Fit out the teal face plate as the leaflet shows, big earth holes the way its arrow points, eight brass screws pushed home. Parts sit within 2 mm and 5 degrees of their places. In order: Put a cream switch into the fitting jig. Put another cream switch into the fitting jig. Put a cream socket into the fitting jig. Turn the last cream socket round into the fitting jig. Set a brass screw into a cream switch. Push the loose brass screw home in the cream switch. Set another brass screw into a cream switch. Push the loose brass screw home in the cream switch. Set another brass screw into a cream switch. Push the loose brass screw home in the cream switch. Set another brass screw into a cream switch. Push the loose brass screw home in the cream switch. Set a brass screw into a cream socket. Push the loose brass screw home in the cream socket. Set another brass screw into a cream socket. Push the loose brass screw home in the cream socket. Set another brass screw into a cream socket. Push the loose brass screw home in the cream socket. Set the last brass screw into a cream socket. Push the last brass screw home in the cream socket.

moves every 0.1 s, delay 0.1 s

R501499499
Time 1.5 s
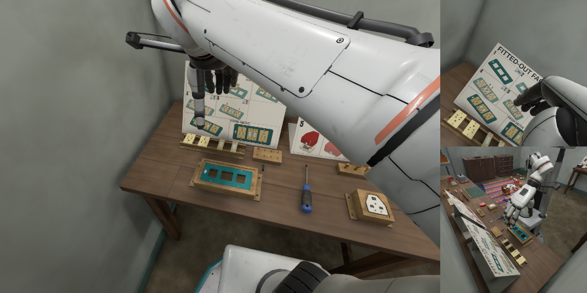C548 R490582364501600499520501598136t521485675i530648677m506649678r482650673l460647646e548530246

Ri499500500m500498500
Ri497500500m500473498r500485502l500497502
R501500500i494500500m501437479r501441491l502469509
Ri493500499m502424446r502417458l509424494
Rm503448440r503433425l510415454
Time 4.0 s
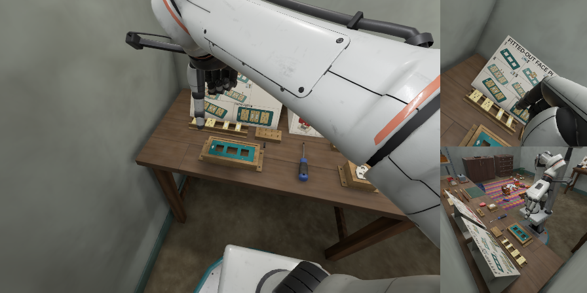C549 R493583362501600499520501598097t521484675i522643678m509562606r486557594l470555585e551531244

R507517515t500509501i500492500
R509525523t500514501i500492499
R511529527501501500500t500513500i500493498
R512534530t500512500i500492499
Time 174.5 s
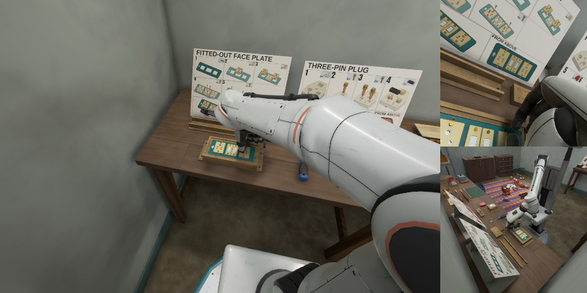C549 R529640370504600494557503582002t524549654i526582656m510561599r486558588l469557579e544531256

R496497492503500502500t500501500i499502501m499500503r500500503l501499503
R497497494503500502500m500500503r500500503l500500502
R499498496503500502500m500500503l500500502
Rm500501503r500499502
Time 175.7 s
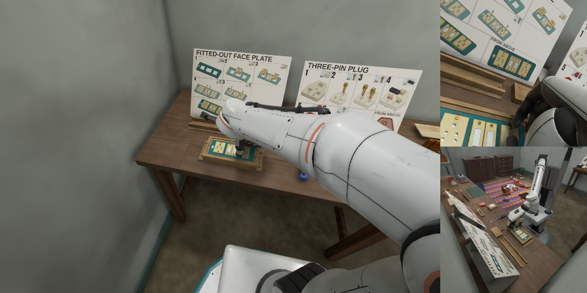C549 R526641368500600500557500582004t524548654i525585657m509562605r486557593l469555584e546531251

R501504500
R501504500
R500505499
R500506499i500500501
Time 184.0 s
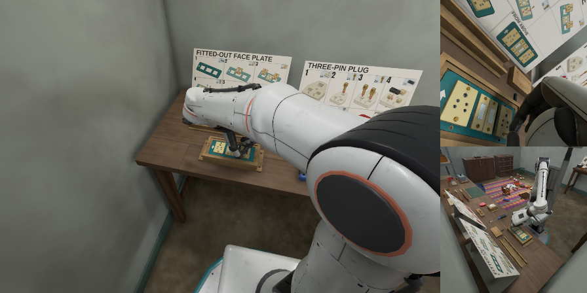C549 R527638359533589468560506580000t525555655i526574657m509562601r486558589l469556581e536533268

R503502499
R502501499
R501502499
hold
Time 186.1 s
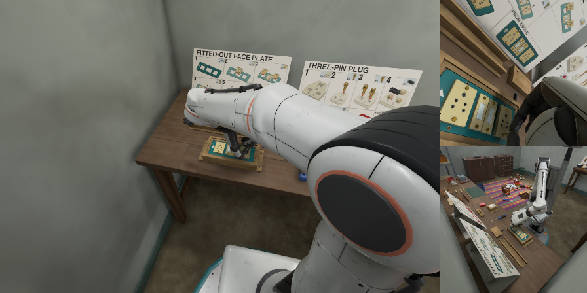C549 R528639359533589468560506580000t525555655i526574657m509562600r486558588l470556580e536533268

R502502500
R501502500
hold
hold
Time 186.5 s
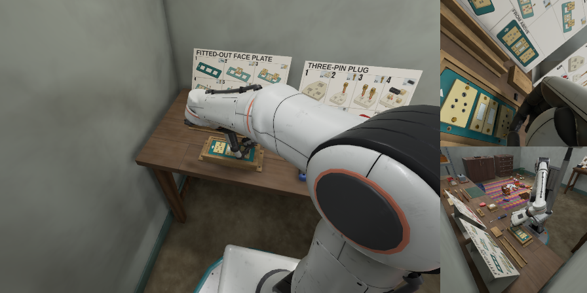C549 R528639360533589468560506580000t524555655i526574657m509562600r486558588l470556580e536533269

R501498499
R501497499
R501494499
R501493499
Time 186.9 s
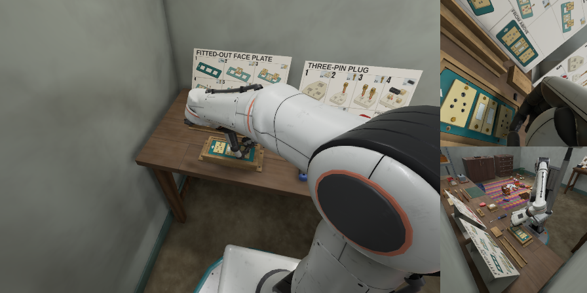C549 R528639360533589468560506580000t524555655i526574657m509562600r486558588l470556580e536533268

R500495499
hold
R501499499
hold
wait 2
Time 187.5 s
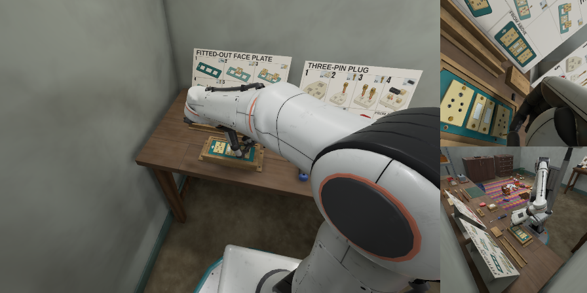C549 R528637359533589468560506580000t524555655i526574657m509562600r486558588l470556580e537533268

R499499499503500492500
R497498498506500485500
R495499498506500483500
R496499499506500484500
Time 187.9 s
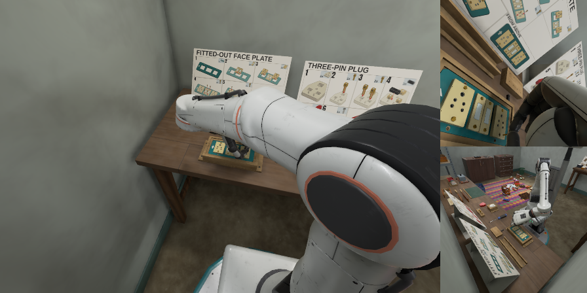C549 R527636359548584474560491580000t524555655i526574657m509562600r486558588l470556580e532534271

R498500499503500490500
R500500499501500496500
hold
hold
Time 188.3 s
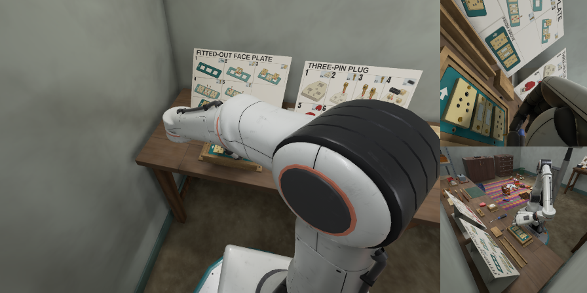C549 R527636359555580477558483579000t524555655i526574657m509562600r486558588l470556580e530535273

hold
R500502499
R500504499
R501504499
R502502500
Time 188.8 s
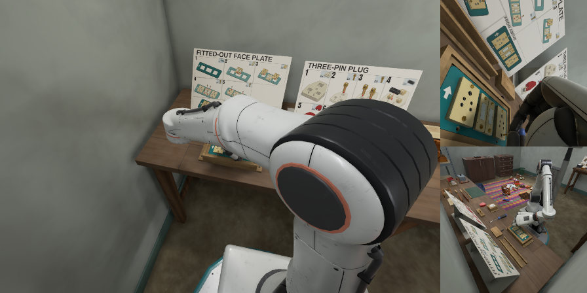C549 R527638359555580477558483579000t524555655i526574657m509562600r486558588l470556580e529535274

R503502500
R503502499
R503502499
R501501500
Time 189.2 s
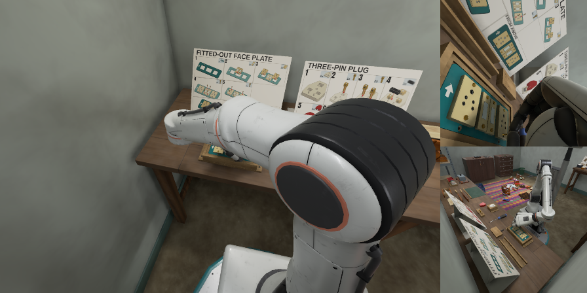C549 R528639359555580477558483579000t524555655i526574657m509562600r486558588l470556580e529535274

R501501500
hold
hold
hold
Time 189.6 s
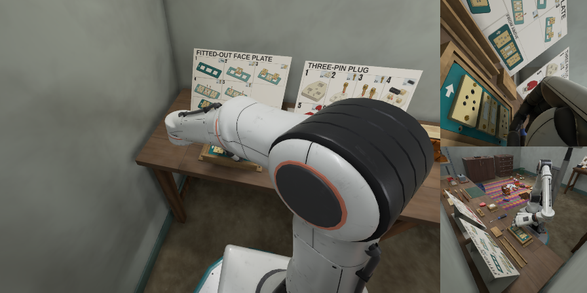C549 R528639360555580477558483579000t524555655i526574657m509562600r486558588l470556580e529536274

R499499499500500501500
R498500499500500502500
R498500499501499504500
R499501499502499506500
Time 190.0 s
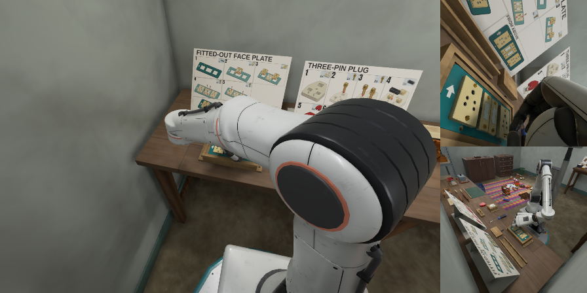C549 R527639360553582478558484580000t524555655i526574657m509562600r486558588l470556580e530535273

R501501498502499507500
R501501498502499509500
R502501499502499510500
R502500499503499511500
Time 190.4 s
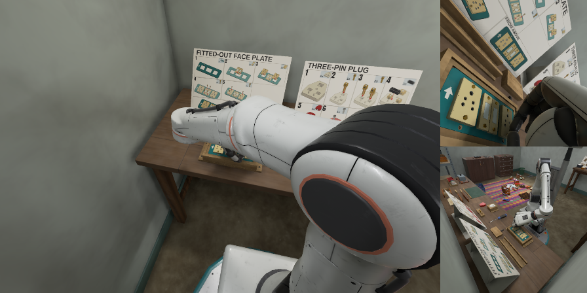C549 R526640359544588480559488580000t524555655i526574657m509562600r486558588l470556580e533534269

R502500499
hold
R501500500500500501500
hold
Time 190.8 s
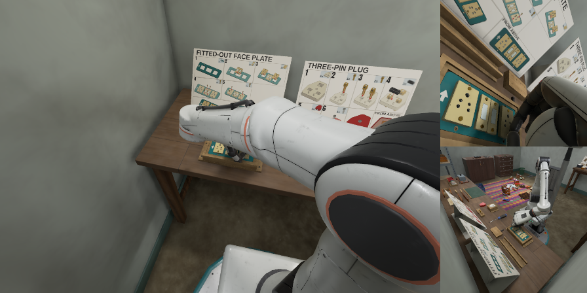C549 R526640360537591483559491580000t524555655i526574657m509562600r486558588l470556580e537532265

hold
R502500499502499506500t501503499
R503500498503498513500m500500499
R503500498504498516500m500500498r500501499l500501499
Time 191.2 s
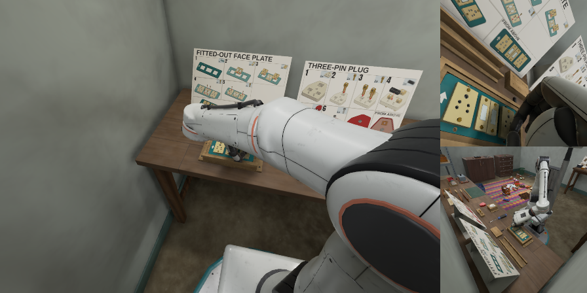C549 R526641359528595485559496581000t524555655i527574657m509562600r486558588l470556580e540531260

R502501499504499516500r500501498
R502501499503499513500m500500498
R503501500503499509500
R503501500502500505500
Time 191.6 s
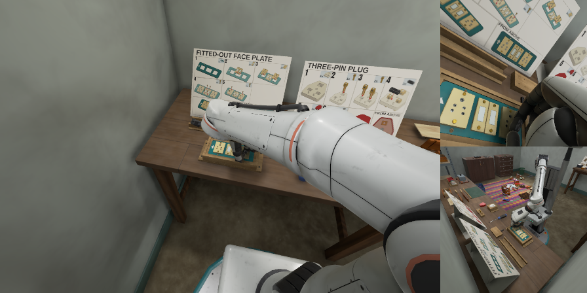C549 R526641360509599490557503582000t524555655i527574657m510562597r486559587l469557579e545531252

R503501498
R502502498500500500500
R501502498
R499503498
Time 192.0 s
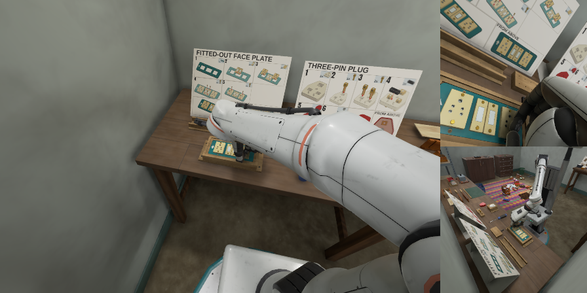C549 R526641360508599490557504582000t524555655i527574657m510562597r486559587l469557579e546531251

R499503499
R500503500
R502504501
hold
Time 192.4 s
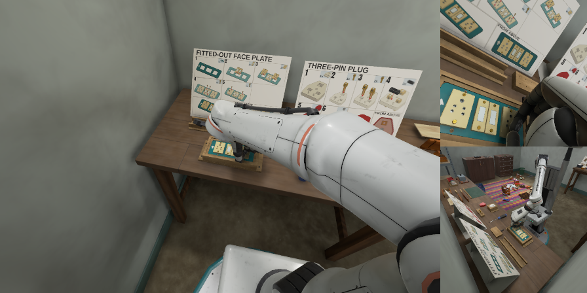C549 R525642360508599490557503582000t524555654i527574656m510562597r486559587l469557579e546531251

R502504499
hold
hold
R501501499t500502499i500499500
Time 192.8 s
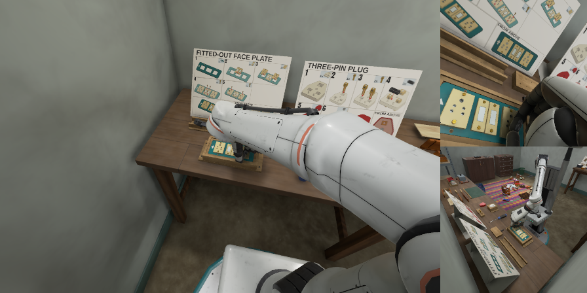C549 R526642360508599490557503582000t525555654i527574656m510562597r486559587l469557579e546531252

R501499499t499500500i500499500
Rt500499500i500501500
R501498500t500498500i500502500
R501495500t500497500i500503500
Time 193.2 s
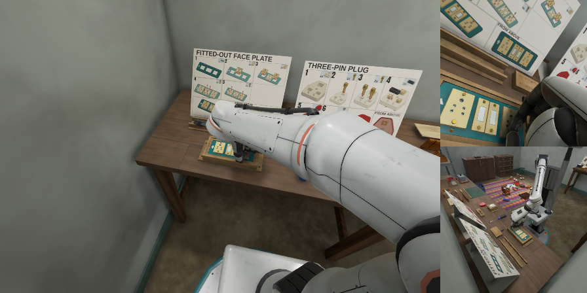C549 R526642360508599490557504582000t524554655i527575656m510562597r486559587l469557579e546531251

R501493499t500494500i499508500m500500503r500499502l500499502
R500495497502500501500i499508500r500500503l500499503
R499498496504500503500t500497500i499506500m499500503r500500503l501499504
R498498494504500504500m499500503r500500503
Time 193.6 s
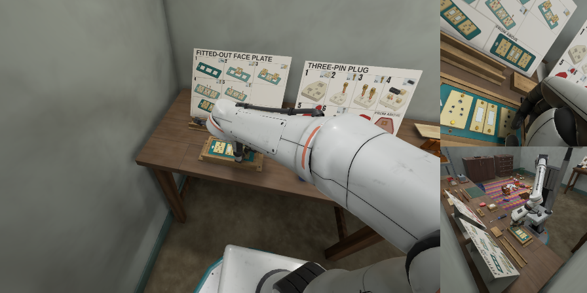C549 R525640359506600493557502582003t524549655i526583656m509562600r486558590l469556582e547531248

R497498492504500504500m500500503r500500503l501500502
R497498493505500503500m500500503l500500502
R499498495504500503500m500500503r500499502
R500499498502500502500
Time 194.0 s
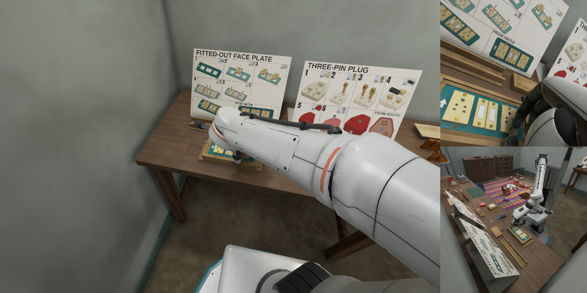C549 R524639357501600499557500582004t524548655i526584657m509562604r486558593l470556585e550531243

hold
Rm500500501
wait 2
R501501499
R501502499
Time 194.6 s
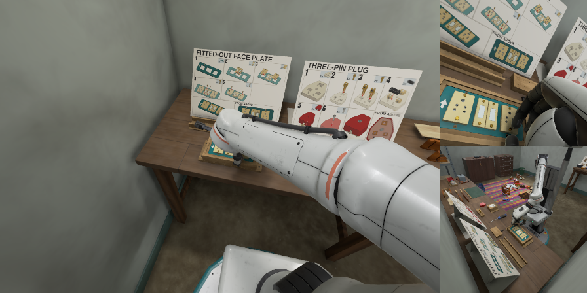C549 R524640357501600500557500582003t524548655i526585657m509562605r486557594l470556585e550531242

R501503499
R501504500
R501504500
R501504500
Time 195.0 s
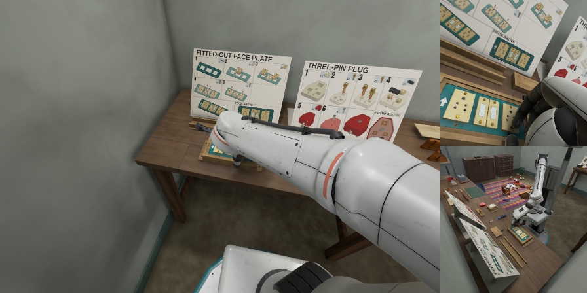C549 R524641357500600500557500582003t524548655i526584656m509562605r486557594l470556585e550531243

R501504499
R501505499
R500505499i499501501
R500505499
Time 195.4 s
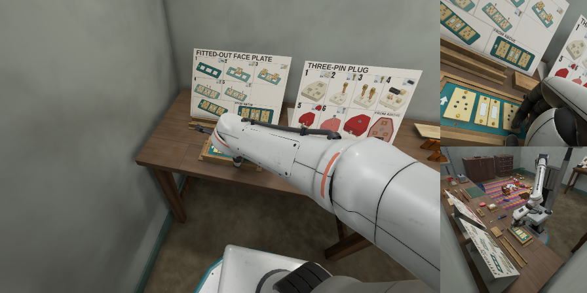C549 R524642357501600500557499582003t524548655i526584655m509562605r486557594l470556585e550531243

Ri499502502
Ri499502503
hold
Ri499503504
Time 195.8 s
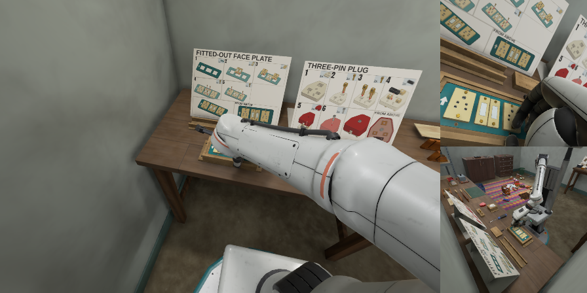C549 R524642357500600501557499582003t524548655i526583655m509562605r486557594l470556585e550531244

hold
Ri499503504
R501504499
R501497499i499504504
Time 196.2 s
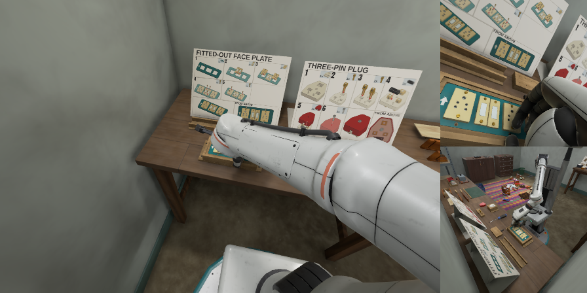C549 R524642357500600501557499582003t524548655i526583656m509562605r486557594l470556585e550531243

R501489499t500497500i498507504
R501485499t500492500i498513502
R501483499t499487501i498513498
R503480500t498484505i498513502
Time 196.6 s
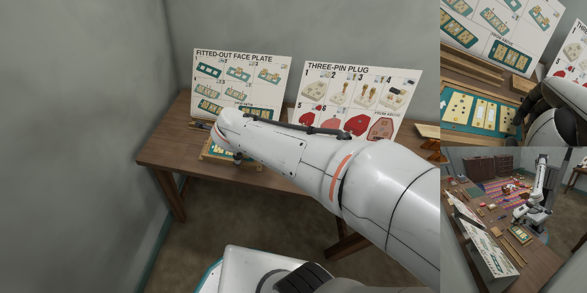C549 R524638356501600500557500582014t524543655i524594659m509562605r486557594l470556585e551532241

R506474502t496485513i498513513
R512468503t497489514
R517464504
R518466504t500497503
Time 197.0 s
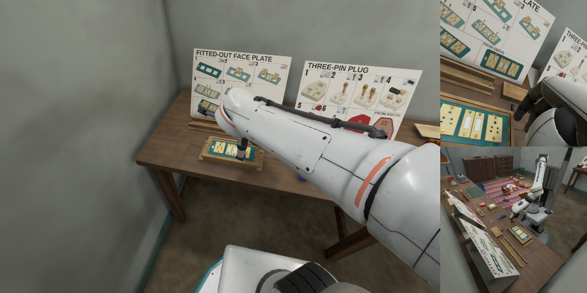C549 R528625358500600500557500582040t520525669i521610671m509562605r486557594l470556585e552532237

R516471504t500497501
R513477503500500500500t501499500
R510483502t501501500
R506491501
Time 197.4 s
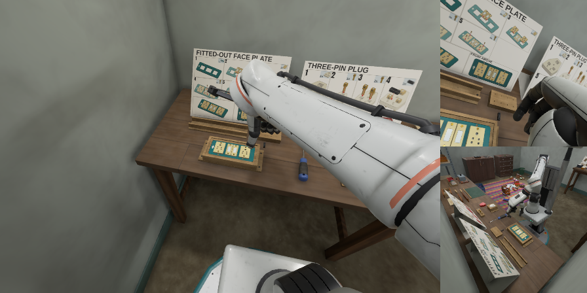C549 R534614359500600500557500582042t521522671i521610672m509562605r486557594l470556585e552533232

hold
hold
hold
hold
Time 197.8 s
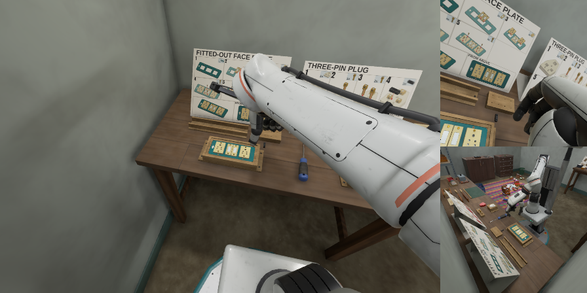C549 R535612360500600500557500582041t522524671i521610672m509562605r486557594l470556585e552533232

hold
hold
hold
hold
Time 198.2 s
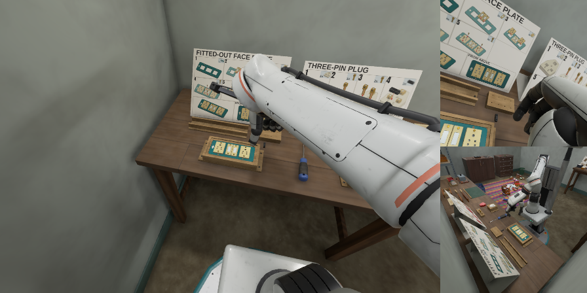C549 R535612360500600500557500582040t522524671i521610672m509562605r486557594l470556585e552533232

hold
hold
hold
hold
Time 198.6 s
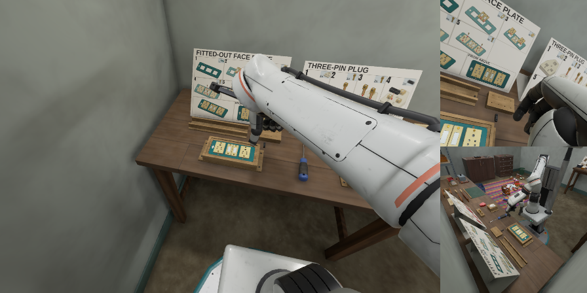C549 R535612360500600500557500582040t522524671i521610672m509562605r486557594l470556585e552533232

done
